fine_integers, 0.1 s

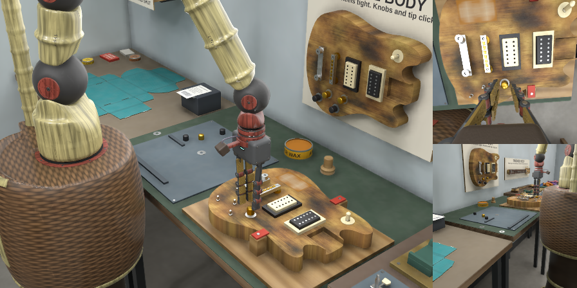R 397 -286 930, 0 0 -100, 12 -99 0, 29. Base. Camera -166 -1270 1695, 38 79 -47, 90 -44 -2
39700,-28647,92967,31340,1831,8,2861,0,0,0

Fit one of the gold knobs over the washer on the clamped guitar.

39706,-28638,92950,31342,1837,-23,0,1,-8,-4
